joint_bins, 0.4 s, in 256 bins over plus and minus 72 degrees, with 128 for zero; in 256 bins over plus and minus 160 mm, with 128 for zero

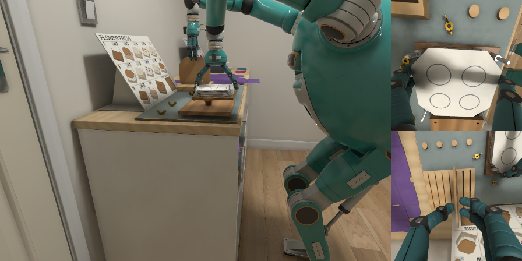R joints 137 66 -98 83 113 -89 -47, 576 -216 965, 0 -1 -100, 0 100 -1, 9, tips 0 -13 145, 12 13 146, -12 12 146. L joints 148 29 -114 94 -55 59 -102, 448 -56 850, -1 2 -100, -100 -1 1, 126, tips 0 83 141, 12 -84 141, -12 -84 140. Torso joints 365. Base. Camera 295 923 1016, 23 -91 -34, -97 -23 -4

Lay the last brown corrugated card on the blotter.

128 128 128 128 128 128 128 0 128 132 128 128 125 128 128 124 128 128 128 128 128 128 128 128 255 128 128 128 128 128 128 128 128 128 128 128 128 128
